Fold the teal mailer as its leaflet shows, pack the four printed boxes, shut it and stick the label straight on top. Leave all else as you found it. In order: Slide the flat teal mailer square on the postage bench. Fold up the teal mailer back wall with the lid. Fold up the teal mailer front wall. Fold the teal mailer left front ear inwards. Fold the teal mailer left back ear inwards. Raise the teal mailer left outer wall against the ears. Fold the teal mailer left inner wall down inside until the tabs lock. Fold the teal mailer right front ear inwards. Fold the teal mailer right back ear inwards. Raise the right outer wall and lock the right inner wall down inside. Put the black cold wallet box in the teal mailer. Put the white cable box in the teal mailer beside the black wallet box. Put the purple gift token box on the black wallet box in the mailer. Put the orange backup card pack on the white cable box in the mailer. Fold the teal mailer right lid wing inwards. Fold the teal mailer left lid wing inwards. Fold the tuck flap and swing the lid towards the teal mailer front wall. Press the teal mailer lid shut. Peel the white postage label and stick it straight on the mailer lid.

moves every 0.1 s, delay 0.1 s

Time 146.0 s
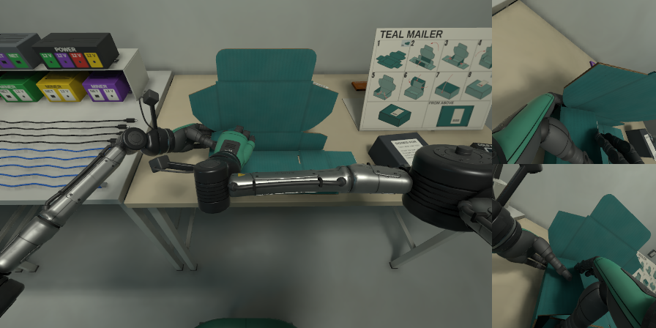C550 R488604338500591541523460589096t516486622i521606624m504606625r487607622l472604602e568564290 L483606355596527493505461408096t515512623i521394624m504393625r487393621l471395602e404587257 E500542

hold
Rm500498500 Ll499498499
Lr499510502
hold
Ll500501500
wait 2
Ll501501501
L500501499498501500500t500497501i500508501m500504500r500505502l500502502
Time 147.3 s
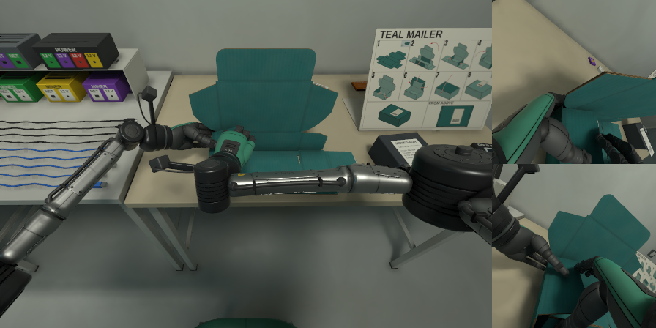C550 R488604338500591541523460589096t516487622i521606624m504607625r487607622l472604602e568564290 L482606356596524483495456410081t515501624i522408625m504400625r488393621l472401605e407586261 E500542

L499501503498509500500t500496501i499504501m500502501r499502501l501507503
Rm501498501 L499501503498509500500t501485501i499511501m500507501r500503501
Rt501504501 L499501504497509500500t501471498i499520500m500512500r500505501
L499501504497510500500t502462493i499524498m500513499r500506501
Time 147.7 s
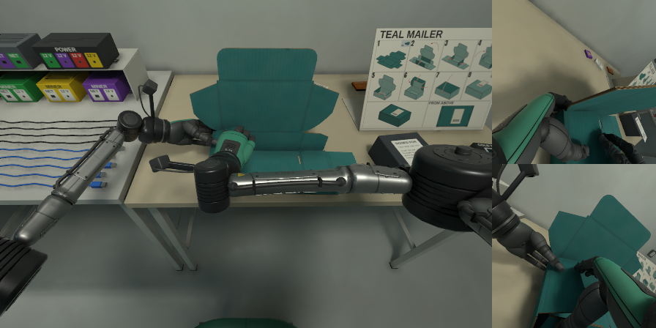C550 R489604338500591541523460589096t517488622i521606624m504607626r487607622l472604602e568564290 L481606358593523471484454413059t516482625i522412626m504403626r488396622l472407608e411583268 E500542

Rm501497500 L500501503498508500500t502473494i499522498r500505501
Rm500499500 L501501502498506501500t497521500i500500499m500511499r499514500l501505501
Rm499501499 L501502501498505502500t495533502m500510500l501506501
Rt501505501 L501501501499505502500t494536500m500510500r500511500l501503500
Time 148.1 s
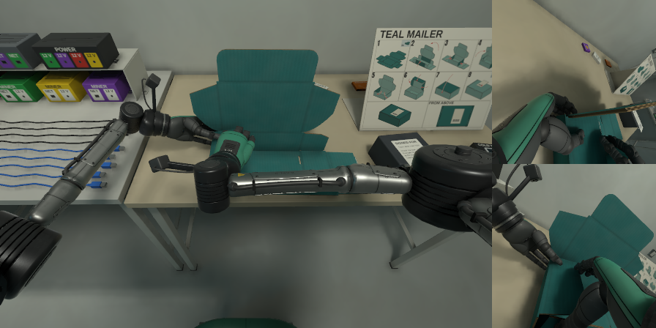C550 R488604338500591541523460589096t516487622i521606624m504605626r487607622l472604602e568564290 L480607359590523462477451416055t516485625i521417625m504412625r487405622l471412609e415580273 E500542

L501501501502505502500t499510499m499509500r500510500
Rm500501500 L501502500504505503500t501497500m499509500r500511499
L501502499505505503500t501492501r500512499
L501502498507505503500m499507499r500512498l502499499
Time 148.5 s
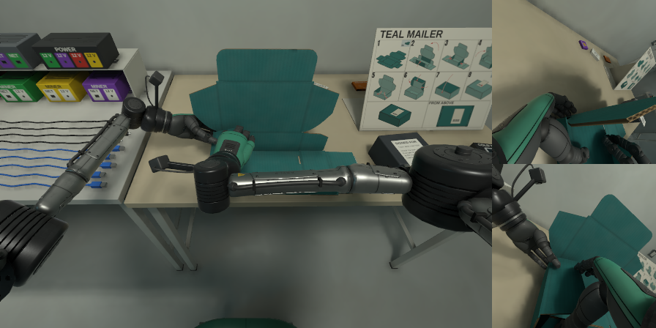C550 R488604338500591541523460589096t516487622i521606624m504607625r487607622l472604602e568564290 L480608360587528458474455415063t515493624i521416625m504416626r488412622l472414609e417579276 E500542

L501503496508503502500
L501503494510502501500m500505499r500509499l500499500
L500504494510501501500
L500505494510501502500
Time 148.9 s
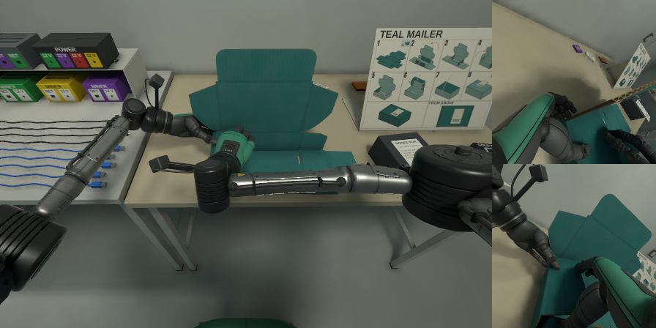C550 R488604338500591541523460589096t515487622i521606624m504607625r487607622l472604602e568564290 L480608360585535461472467410060t519492625i521416625m504418625r487416621l473413609e415581273 E500542

Rt502505501m500499500 L501505494511501501500t494499500m500503500r500506500
L501506494511501501500r500505500e493507489
L501507494511501501500t490499500e493507489
L501508495511501501500t487498499m501502499r501503500
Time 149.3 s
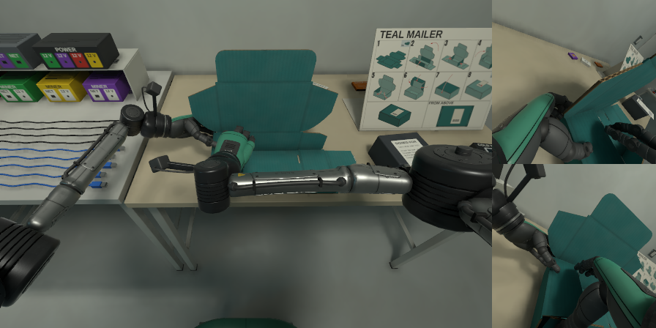C550 R488604338500591541523460589096t515487622i521606624m504606625r487607622l472604602e568564291 L480609359585541467472481406061t525492625i521416625m503417625r487418621l473413609e413583270 E500542

L501509496511501500500m501502499
L501511496511500501500r501502500
L502512497512500501500r500501500
L502514497511500501500t478498499m500501500r500499500
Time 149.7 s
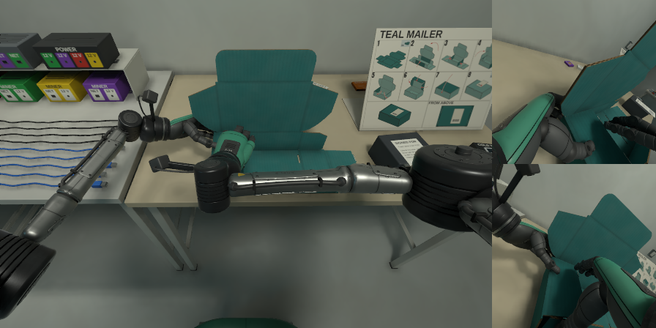C550 R489604338500591541523460589096t515487622i521606624m504606625r487607622l472604602e568564291 L480608359585545473472494404060t530492623i521416625m504418625r488419621l473413609e412585267 E500542

L502514498508501501500t475498500r500498500
Lt473498500m500500501r500496500
Lt469498500m500499501
hold
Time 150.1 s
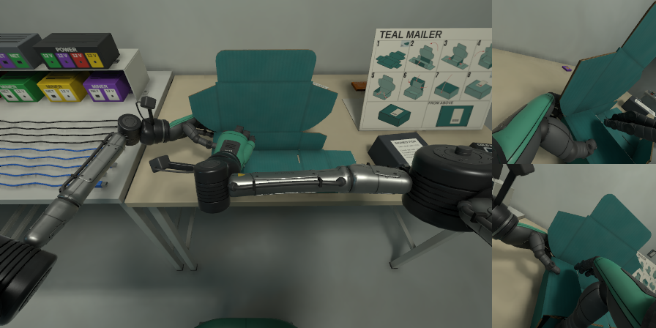C550 R489604338500591541523460589096t515488622i521606624m504606625r487607622l472604602e568564291 L480608359586545474472499404060t532491624i521415625m504417626r488416621l473413609e413586267 E500542

Lt467498499m500499500
hold
Lt465498498m500499500
L503515498
Lt464498497
L503516498503500503500t465499497
hold
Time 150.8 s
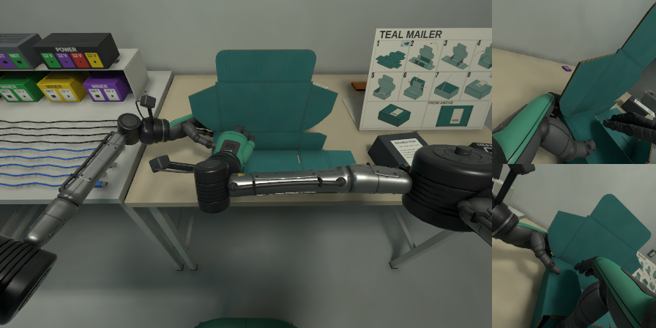C550 R488604338500591541523460589096t515488622i521606624m504606625r487607622l472604602e568564291 L480608359586545474472499404061t530491624i521415625m504416626r488416621l473413609e413586267 E500542

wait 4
Lt465499498
hold
Lt465500497
L502517498t466500497
hold
Rt502504501
Lt466500497
hold
hold
hold
Lt466501498
hold
hold
Lt466501497
